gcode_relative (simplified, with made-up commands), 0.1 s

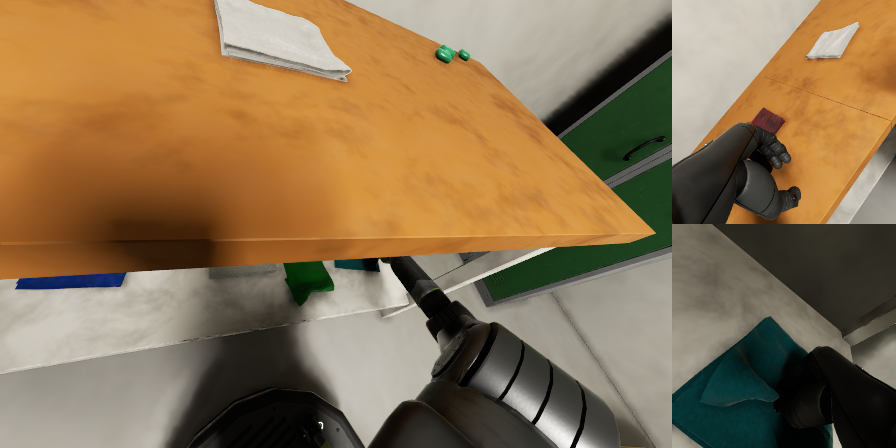R 398 -651 248, 0 -1 -100, 85 -52 0, 0, tips 13 41 124, 21 52 126, 3 52 125, -14 54 123, -29 55 110. L 559 200 1011, 0 1 -100, -67 74 1, 32, tips 15 -23 124, 21 -70 125, 4 -70 125, -12 -71 122, -27 -73 109. Head -45 33. Camera 306 -64 1011, 24 -59 -77, -61 -71 35

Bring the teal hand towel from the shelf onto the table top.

T1 G91 G1 X0.0 Y0.0 Z0.0 A0.0 B0.0 C0.0 S40.9
T1 M100 (thumb) 0.4 -5.0 0.2
T1 M100 (index) -0.5 1.2 0.1
T1 M100 (middle) 0.8 2.8 0.4
T1 M100 (ring) 0.4 -1.1 0.6
T1 M100 (little) 0.2 -1.2 -0.4
T2 G91 G1 X0.0 Y0.0 Z0.0 A0.0 B0.0 C0.0 S32.3
